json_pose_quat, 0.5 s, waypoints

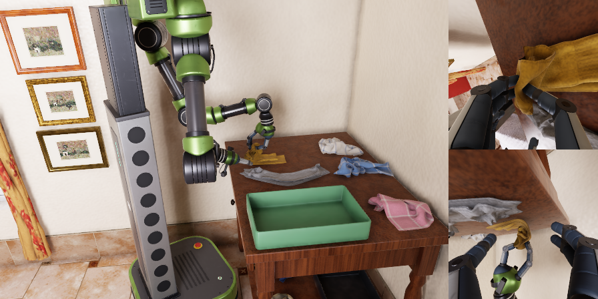R 327 -63 823, 69 45 -56, -55 84 0, 90, tips 0 -54 145, 12 53 147, -12 53 147. L 443 4 836, -33 39 -86, 54 -67 -51, 2, tips 0 7 141, 12 -12 146, -12 -12 146. Base. Camera -327 -1252 1542, 39 81 -43, 89 -46 -5
{"right": {"position": [0.327, -0.063, 0.823], "rotation": [0.451, -0.253, 0.846, 0.133], "gripper": 0.090, "thumb": [0.000, -0.054, 0.145], "index": [0.012, 0.053, 0.147], "middle": [-0.012, 0.053, 0.147]}, "left": {"position": [0.443, 0.004, 0.836], "rotation": [0.249, -0.908, -0.324, 0.091], "gripper": 0.002, "thumb": [0.000, 0.007, 0.141], "index": [0.012, -0.012, 0.146], "middle": [-0.012, -0.012, 0.146]}, "base": [0.000, 0.000, 0.000]}

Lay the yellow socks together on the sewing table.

{"right": {"index": [0.012, 0.054, 0.147]}, "left": {"position": [0.446, 0.002, 0.836], "rotation": [0.345, -0.876, -0.313, 0.124], "gripper": 0.000, "thumb": [0.000, -0.013, 0.129], "index": [0.012, 0.009, 0.134], "middle": [-0.012, 0.010, 0.135]}}
